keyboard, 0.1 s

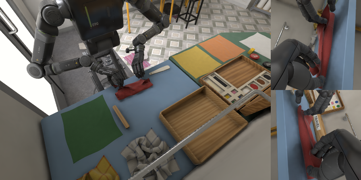R -118 624 473, 34 76 -56, 93 -37 6, 26, tips 15 26 124, 21 68 125, 4 67 126, -13 68 121, -27 69 109. L 20 627 555, 35 76 -56, 47 37 80, 26, tips 15 -26 125, 21 -68 126, 4 -67 125, -12 -68 122, -28 -70 109. Base. Camera 663, -2 82 57, 100 2 0

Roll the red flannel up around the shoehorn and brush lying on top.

R> r1 x1 L> d1 r1 w1 i1
